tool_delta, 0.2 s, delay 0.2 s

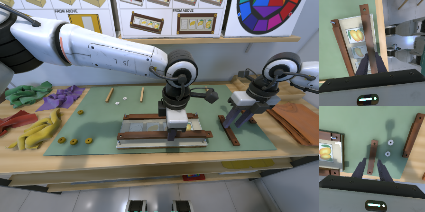R 314 385 264, 0 100 0, 100 0 3, 43. L 42 360 205, 0 100 0, 2 0 -100, 25. Base. Head 0 46. Camera 442, 0 72 70, 100 0 0

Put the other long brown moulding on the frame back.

R500500500 L489511506500499500493 B500500500
